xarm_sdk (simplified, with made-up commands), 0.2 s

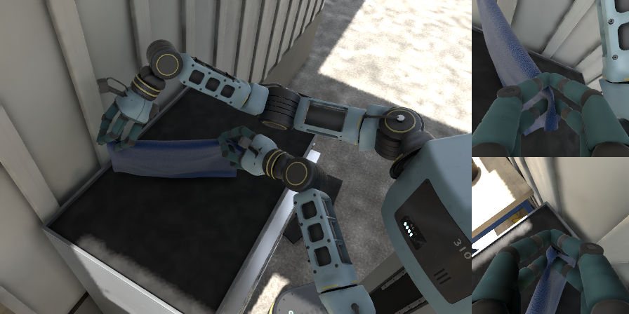R 685 -409 180, 63 26 -73, 18 -96 -19, 0, tips 19 -4 131, 19 5 133, -19 8 128, -19 -9 130. L 423 -354 180, 42 -82 -38, -65 -56 51, 0, tips 19 4 131, 19 -5 133, -19 -8 130, -19 9 130. Camera 618 143 793, -25 -57 -78, -95 28 10
right.set_servo_cartesian([684.9, -408.9, 179.7, -165.4, -40.9, 1.1])
right.set_gripper_position(0)
right.move_thumb(18.6, -3.8, 130.9)
right.move_index(18.6, 4.9, 132.8)
right.move_middle(-18.6, 7.9, 128.1)
right.move_ring(-18.6, -9.5, 129.8)
left.set_servo_cartesian([423.0, -354.4, 180.1, 126.4, -50.3, -2.6])
left.set_gripper_position(0)
left.move_thumb(18.6, 4.0, 131.1)
left.move_index(18.6, -4.8, 132.8)
left.move_middle(-18.6, -8.4, 129.9)
left.move_ring(-18.6, 9.1, 129.7)

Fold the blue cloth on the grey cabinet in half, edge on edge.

right.set_servo_cartesian([684.4, -410.7, 179.1, -165.3, -41.0, 1.0])
right.move_thumb(18.6, 25.7, 109.3)
right.move_index(18.6, -39.1, 92.8)
right.move_middle(-18.6, -26.7, 102.2)
right.move_ring(-18.6, 28.7, 100.4)
left.set_servo_cartesian([422.9, -355.4, 179.4, 125.2, -50.6, -1.9])
left.move_thumb(18.6, -26.1, 109.6)
left.move_index(18.6, 40.0, 92.4)
left.move_middle(-18.6, 30.4, 99.0)
left.move_ring(-18.6, -29.3, 100.2)
